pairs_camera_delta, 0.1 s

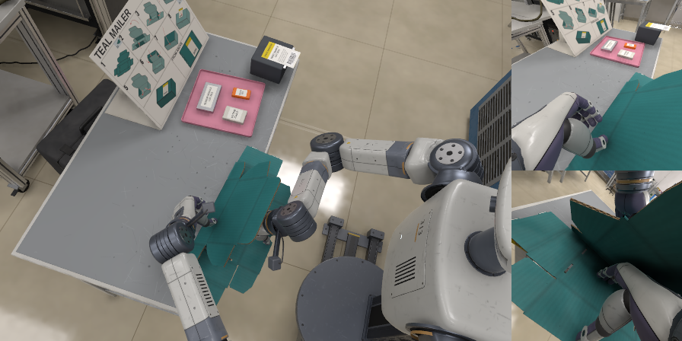R -24 176 1005, -7 42 91, -95 -31 7, 96, tips 15 -12 123, 21 106 124, 4 109 125, -13 107 122, -28 104 102. L -123 118 981, 48 26 84, 50 70 -50, 24, tips 15 -27 124, 21 -66 125, 4 -66 125, -12 -67 122, -27 -69 109. Base. Camera 994, 7 -44 -89

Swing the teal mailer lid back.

R: position x=+3 y=+7 z=+9 rotation rx=-1.0 ry=+2.6 rz=-2.2 grip=-8 thumb thumb_x=+1 thumb_y=+0 thumb_z=+0 index index_x=+0 index_y=+0 index_z=+0 middle middle_x=+2 middle_y=-24 middle_z=+2 ring ring_x=+0 ring_y=+0 ring_z=+0 | L: position x=-17 y=-6 z=-6 rotation rx=+2.9 ry=+1.0 rz=-4.2 grip=+2 thumb thumb_x=+1 thumb_y=+2 thumb_z=+1 index index_x=+0 index_y=+0 index_z=+0 middle middle_x=+0 middle_y=+0 middle_z=+0 ring ring_x=+0 ring_y=+0 ring_z=+0 little little_x=+0 little_y=+0 little_z=+0
